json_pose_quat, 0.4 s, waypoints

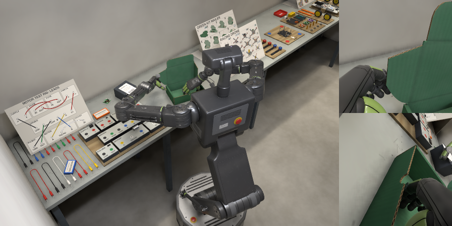R 483 -70 868, 24 1 -97, 5 100 2, 66, tips 13 6 124, 20 88 125, 4 86 125, -13 90 121, -28 91 109. L 564 109 955, 5 -72 -69, -99 6 -13, 69, tips 15 -5 124, 21 -89 125, 4 -89 125, -12 -90 122, -26 -88 109. Base. Camera -917 671 2212, 67 -27 -69, -41 -91 -3
{"right": {"position": [0.483, -0.070, 0.868], "rotation": [0.120, 0.025, 0.992, 0.008], "gripper": 0.066, "thumb": [0.013, 0.006, 0.124], "index": [0.020, 0.088, 0.125], "middle": [0.004, 0.086, 0.125], "ring": [-0.013, 0.090, 0.121], "little": [-0.028, 0.091, 0.109]}, "left": {"position": [0.564, 0.109, 0.955], "rotation": [0.238, 0.613, -0.687, 0.309], "gripper": 0.069, "thumb": [0.015, -0.005, 0.124], "index": [0.021, -0.089, 0.125], "middle": [0.004, -0.089, 0.125], "ring": [-0.012, -0.090, 0.122], "little": [-0.026, -0.088, 0.109]}, "base": [0.000, 0.000, 0.000]}

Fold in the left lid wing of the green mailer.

{"right": {"position": [0.483, -0.073, 0.854], "rotation": [0.116, 0.026, 0.993, -0.003], "thumb": [0.015, 0.007, 0.125], "index": [0.021, 0.088, 0.125], "middle": [0.004, 0.088, 0.125], "little": [-0.028, 0.092, 0.108]}, "left": {"position": [0.543, 0.109, 0.956], "rotation": [0.237, 0.616, -0.684, 0.310], "middle": [0.004, -0.088, 0.125], "little": [-0.027, -0.092, 0.108]}}
